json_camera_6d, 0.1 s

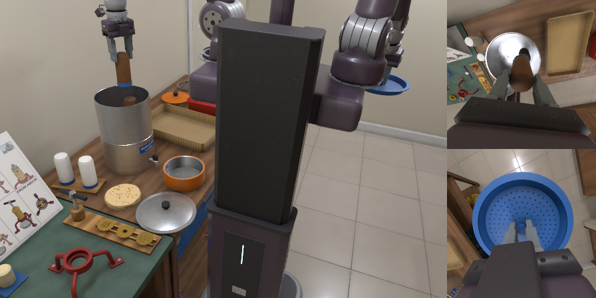R 575 -255 1269, 10 71 70, 83 33 -46, 21. L -353 -321 1201, -4 84 55, 73 -35 59, 49. Base. Camera 1579, 3 -84 -54
{"right": {"position": [0.575, -0.255, 1.269], "rotation": [0.553, -0.626, 0.550, 0.826, 0.329, -0.457], "gripper": 0.021}, "left": {"position": [-0.353, -0.321, 1.201], "rotation": [-0.681, -0.424, 0.597, 0.731, -0.345, 0.589], "gripper": 0.049}, "base": [0.000, 0.000, 0.000]}

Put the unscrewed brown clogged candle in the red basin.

{"right": {"position": [0.576, -0.255, 1.272], "rotation": [0.554, -0.623, 0.552, 0.826, 0.329, -0.458], "gripper": 0.016}, "left": {"position": [-0.351, -0.324, 1.203], "rotation": [-0.681, -0.423, 0.597, 0.731, -0.343, 0.591], "gripper": 0.039}, "base": [0.046, 0.001, 0.001]}
